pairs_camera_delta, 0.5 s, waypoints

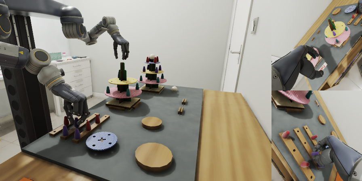R -212 107 592, 0 99 13, 100 0 -1, 11, tips 15 33 124, 24 58 126, 6 58 125, -10 40 64, -21 39 58. L -94 -204 1007, 0 95 30, -74 -20 64, 52, tips 15 -13 125, 23 -80 126, 6 -81 126, -10 -40 66, -21 -39 60. Base. Camera 326, 0 -95 -30

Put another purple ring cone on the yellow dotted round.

R: position x=+30 y=-85 z=+5 rotation rx=+0.1 ry=+6.3 rz=+1.6 grip=-11 thumb thumb_x=+0 thumb_y=+4 thumb_z=+0 index index_x=+0 index_y=-2 index_z=-1 middle middle_x=+0 middle_y=-1 middle_z=+0 ring ring_x=+0 ring_y=+0 ring_z=+0 little little_x=+0 little_y=+0 little_z=+0 | L: position x=-1 y=-1 z=+0 grip=+1 thumb thumb_x=+0 thumb_y=+0 thumb_z=+0 index index_x=+0 index_y=+0 index_z=+0 middle middle_x=+0 middle_y=+1 middle_z=-1 ring ring_x=+0 ring_y=+0 ring_z=+0 little little_x=+0 little_y=+0 little_z=+0 | base forward=+0 left=+0 turn_left=+0.0
